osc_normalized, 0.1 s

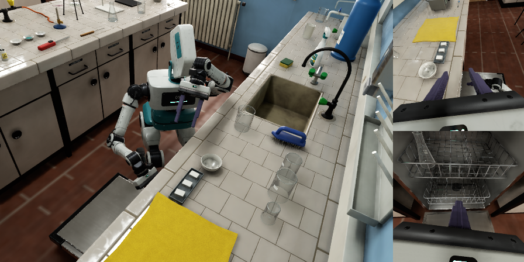R 629 -183 553, 57 46 -68, 59 -81 -4, 0. L 588 -91 1027, 60 -38 -71, -53 -85 0, 64. Camera 1470 -378 1766, -71 28 -64, 27 96 12

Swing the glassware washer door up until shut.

[-0.116, -0.100, -0.003, -0.004, 0.020, 0.013, 1.00, 0.000, 0.000, 0.000, 0.000, 0.000, 0.000, 0.01]
